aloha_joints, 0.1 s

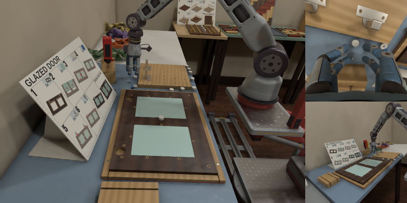R joints 20 39 93 3 44 -128, 879 -206 873, 7 2 -100, -25 97 0, 31, tips 19 -24 146, 18 23 147, -18 23 147, -18 -23 147. Torso joints 367. Base. Camera 800 875 1356, -3 -85 -53, -100 0 5
[0.356, 0.687, 1.632, 0.060, 0.765, -2.226, 0.24, 0.019, -0.024, 0.146, 0.018, 0.023, 0.147, -0.018, 0.023, 0.147, -0.018, -0.023, 0.147, 0.367, 0.000, 0.000, 0.000]

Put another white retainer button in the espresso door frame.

[0.356, 0.718, 1.633, 0.062, 0.733, -2.229, 0.24, 0.019, -0.023, 0.147, 0.018, 0.024, 0.147, -0.018, 0.023, 0.147, -0.018, -0.023, 0.147, 0.367, 0.000, 0.000, 0.000]
